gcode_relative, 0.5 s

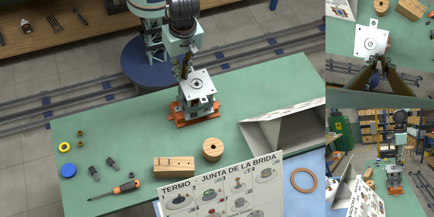R 760 -93 221, 0 0 -100, 6 -100 0, 15. Base. Camera 1534 -377 1286, -52 14 -85, 30 95 -3

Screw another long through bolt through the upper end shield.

G91 G1 X0.0 Y0.0 Z0.3 A0.0 B-0.1 C38.7 S14.2
